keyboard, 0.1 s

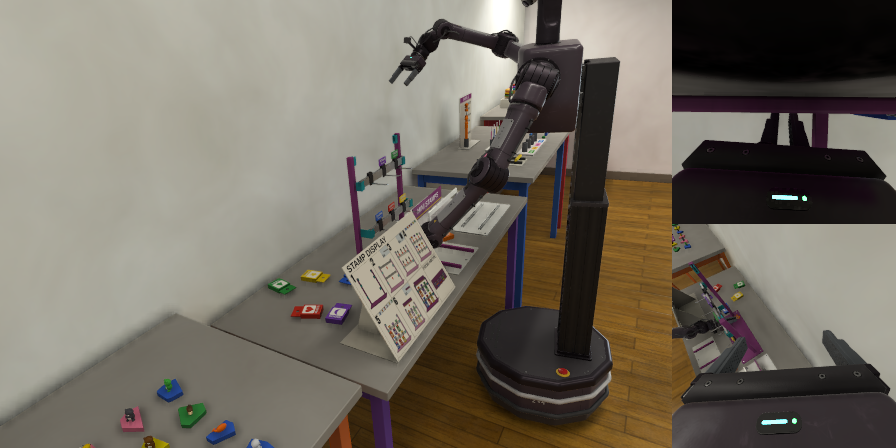R 250 219 2012, -69 66 -29, -42 -4 91, 110. L 34 782 1520, -75 38 54, -60 -7 -80, 13. Base. Camera 800, -4 39 92, 99 11 0

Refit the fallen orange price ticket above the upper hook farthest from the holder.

L> d5 s4 x1
